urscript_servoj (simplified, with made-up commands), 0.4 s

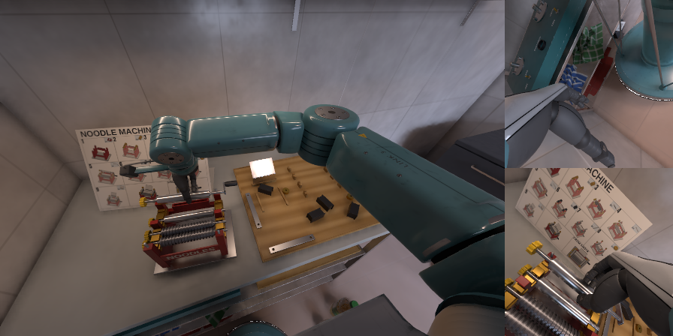R joints 95 5 -89 88 65 -87 90, 484 59 975, -25 8 -97, 96 -8 -25, 19, tips 15 30 124, 22 63 126, 4 64 125. L joints -55 20 0 110 0 -35 1, 25 337 610, -38 27 -89, -88 21 44, 96, tips 15 12 123, 21 -106 124, 4 -106 125. Torso joints 301. Base. Head -17 43. Camera 150 -24 1361, 69 -22 -69, -30 -95 0
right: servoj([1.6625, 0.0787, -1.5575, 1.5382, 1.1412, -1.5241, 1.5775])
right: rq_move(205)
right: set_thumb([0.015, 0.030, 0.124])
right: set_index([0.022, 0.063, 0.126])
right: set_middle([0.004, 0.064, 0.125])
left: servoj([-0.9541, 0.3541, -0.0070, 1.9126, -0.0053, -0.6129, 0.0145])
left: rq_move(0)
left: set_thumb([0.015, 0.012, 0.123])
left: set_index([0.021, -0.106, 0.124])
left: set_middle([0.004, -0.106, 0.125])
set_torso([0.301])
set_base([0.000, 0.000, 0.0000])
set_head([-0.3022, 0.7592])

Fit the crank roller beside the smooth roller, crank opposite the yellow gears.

right: servoj([1.6374, 0.0787, -1.5720, 1.5359, 1.1162, -1.5072, 1.5830])
right: rq_move(245)
right: set_thumb([0.018, 0.056, 0.114])
right: set_index([0.020, 0.043, 0.119])
right: set_middle([0.004, 0.055, 0.121])
left: servoj([-0.9545, 0.3538, -0.0069, 1.9121, -0.0057, -0.6118, 0.0145])
